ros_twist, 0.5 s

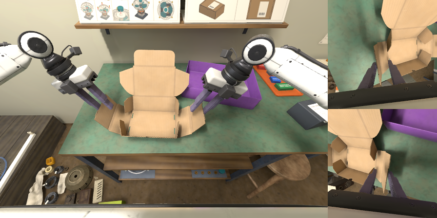R 456 -137 118, 1 36 -93, -4 -93 -36, 40. L 472 236 116, -2 -35 -93, -4 -93 36, 40. Base. Head 0 52. Camera 145 0 514, 62 0 -78, 0 -100 0

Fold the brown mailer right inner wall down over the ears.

right_twist: {linear: {x: -0.004, y: -0.089, z: 0.083}, angular: {x: 0.14, y: -0.01, z: 0.00}}
right_gripper: {position: 0.040}
left_twist: {linear: {x: 0.001, y: 0.012, z: 0.109}, angular: {x: 0.10, y: 0.00, z: 0.00}}
left_gripper: {position: 0.040}
cmd_vel: {linear: {x: 0.000, y: 0.000}, angular: {z: 0.000}}
head: {pan: 0.00, tilt: 0.00}
